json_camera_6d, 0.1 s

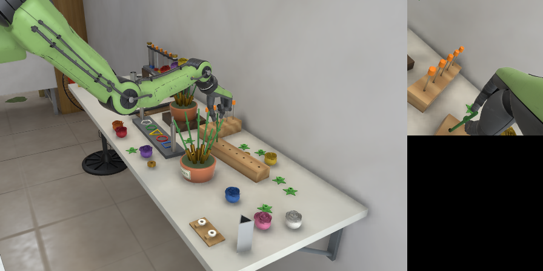R 50 -67 1272, -1 89 47, 75 -30 59, 8, tips 15 30 124, 16 63 125, 6 43 74, -10 40 66. Base. Camera 1492, 2 -89 -45
{"arm": {"position": [0.050, -0.067, 1.272], "rotation": [-0.659, -0.353, 0.664, 0.752, -0.303, 0.585], "gripper": 0.008, "thumb": [0.015, 0.030, 0.124], "index": [0.016, 0.063, 0.125], "middle": [0.006, 0.043, 0.074], "ring": [-0.010, 0.040, 0.066]}, "base": [0.000, 0.000, 0.000]}

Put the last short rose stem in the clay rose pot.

{"arm": {"position": [0.050, -0.067, 1.271], "rotation": [-0.659, -0.353, 0.664, 0.752, -0.305, 0.585], "gripper": 0.004, "thumb": [0.015, 0.034, 0.124], "index": [0.016, 0.059, 0.125], "middle": [0.006, 0.043, 0.074], "ring": [-0.010, 0.040, 0.066]}, "base": [0.000, 0.000, 0.000]}
